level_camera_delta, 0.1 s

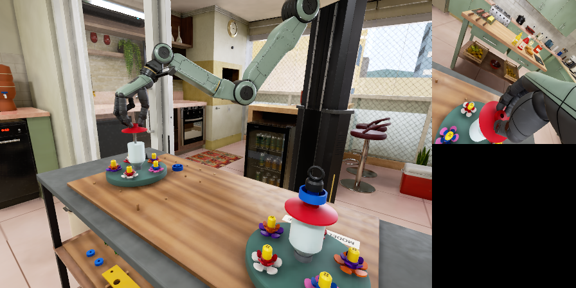R -283 131 744, 0 100 0, -79 0 -61, 17, tips 20 36 148, 31 72 150, 8 72 150, -13 52 67. Base. Camera 345, 1 26 96, 100 -3 0

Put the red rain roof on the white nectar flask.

R502504499500500500485t501512497i499494498m500494498r500500500 B500500500
